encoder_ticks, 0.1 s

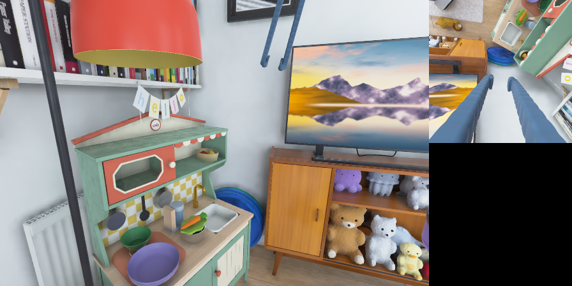R joints 84 12 115 -27 27 73, 21 -728 1342, -16 -48 -86, 72 -66 23, 50. Torso joints 350. Camera 698 12 1209, -44 -87 -24, -89 45 -1
3006,2188,3358,1745,2356,2874,50,350

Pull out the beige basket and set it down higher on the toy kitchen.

3041,2218,3345,1915,2327,2788,40,350
